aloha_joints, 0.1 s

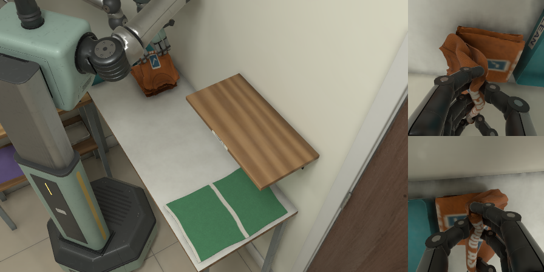R joints 106 21 -124 99 -66 -1 -67, 565 -164 948, 16 -15 -97, -62 -79 2, 4, tips 0 -9 145, 23 1 145, 0 13 148, -23 4 146. L joints 93 6 -107 101 -61 -16 56, 489 -101 942, 25 -23 -94, 61 79 -3, 5, tips 0 11 145, 23 2 145, 0 -12 147, -23 -3 146. Torso joints 794. Base. Camera -725 -832 2130, 59 21 -78, 34 -94 1
[1.630, 0.097, -1.866, 1.762, -1.062, -0.271, 0.977, 0.04, 0.000, 0.011, 0.145, 0.023, 0.002, 0.145, 0.000, -0.012, 0.147, -0.023, -0.003, 0.146, 1.853, 0.370, -2.166, 1.719, -1.160, -0.011, -1.168, 0.03, 0.000, -0.009, 0.145, 0.023, 0.001, 0.145, 0.000, 0.013, 0.148, -0.023, 0.004, 0.146, 0.794, 0.000, 0.000, 0.000]

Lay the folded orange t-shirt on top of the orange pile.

[1.612, 0.133, -1.878, 1.759, -1.024, -0.278, 0.931, 0.00, 0.000, -0.001, 0.139, 0.023, 0.006, 0.144, 0.000, -0.004, 0.144, -0.023, 0.002, 0.144, 1.828, 0.321, -2.171, 1.659, -1.163, -0.005, -1.176, 0.00, 0.000, 0.005, 0.139, 0.023, -0.002, 0.144, 0.000, 0.003, 0.144, -0.023, -0.001, 0.144, 0.794, 0.000, 0.000, 0.000]
